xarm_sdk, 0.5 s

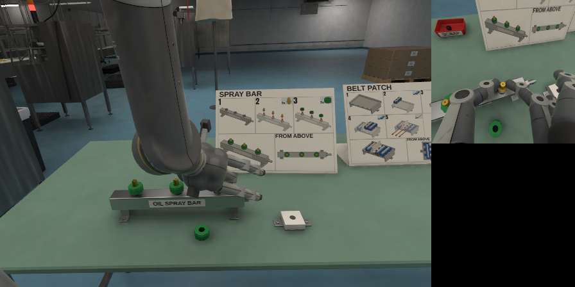R 584 91 117, 73 12 -67, 18 -98 1, 10, tips 0 -18 176, 30 107 169, 0 15 178, -30 107 170. Base. Camera 136 -179 458, 78 47 -42, 50 -86 -4
arm.set_servo_cartesian([584.5, 90.9, 117.4, 179.1, -47.6, 10.9])
arm.set_gripper_position(54)
arm.move_thumb(0.0, -18.5, 175.5)
arm.move_index(30.3, 106.9, 169.2)
arm.move_middle(0.0, 14.6, 177.7)
arm.move_ring(-30.3, 107.4, 169.6)
base.move(0.0, 0.0, 0.0)

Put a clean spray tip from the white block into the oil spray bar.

arm.set_servo_cartesian([584.5, 90.9, 106.7, 179.0, -47.6, 10.9])
arm.set_gripper_position(0)
arm.move_thumb(0.0, -14.9, 174.4)
arm.move_index(30.3, 107.6, 170.0)
arm.move_middle(0.0, 10.0, 175.8)
arm.move_ring(-30.3, 107.5, 169.5)
